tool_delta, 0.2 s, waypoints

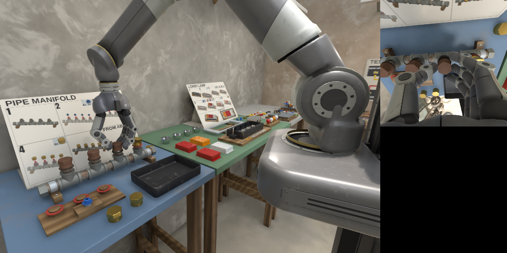R -258 236 637, 0 100 0, 77 0 64, 30, tips 0 -25 175, 30 22 177, 0 28 178, -30 21 176. Base. Camera 1199, 0 27 96, 100 1 0

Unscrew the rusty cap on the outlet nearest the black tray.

R500502499500500445486t500514495i500496499m500489497r500496499 B500500500
